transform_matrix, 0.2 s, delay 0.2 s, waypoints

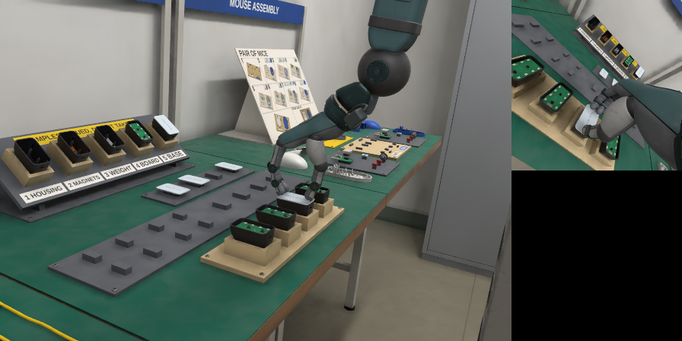R 75 -455 66, 0 0 -100, 0 -100 0, 33, tips 15 21 124, 24 69 125, 6 69 125. Base. Camera 781 -169 310, -86 -44 -28, -48 88 8
matrix: 1.000 0.001 0.001 0.075 0.001 -1.000 0.001 -0.455 0.001 -0.001 -1.000 0.066; gripper: 0.033; thumb: 0.015 0.021 0.124; index: 0.024 0.069 0.125; middle: 0.006 0.069 0.125
base: 0.000 0.000 0.000

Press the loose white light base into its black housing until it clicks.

matrix: 1.000 0.002 -0.003 0.075 0.002 -1.000 0.005 -0.456 -0.003 -0.005 -1.000 0.067; gripper: 0.025; thumb: 0.015 0.028 0.124; index: 0.023 0.068 0.125; middle: 0.007 0.068 0.125
